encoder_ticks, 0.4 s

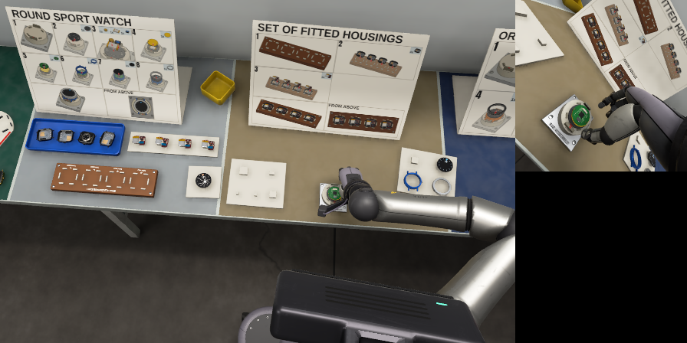R joints 104 55 61 132 -135 -68 91, 443 -103 58, 0 0 -100, 100 -3 0, 30, tips 13 10 105, 12 69 106, 5 36 62, -8 33 56. Torso joints 747. Base. Camera 65 110 1165, 36 0 -93, -3 -100 -1
3228,2673,2743,3544,510,1278,3087,30,13,10,105,12,69,106,5,36,62,-8,33,56,747,0,0,2048

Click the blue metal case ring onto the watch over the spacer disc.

3251,2758,2729,3517,535,1188,3176,30,13,9,105,12,69,106,5,36,63,-8,33,56,747,0,0,2048
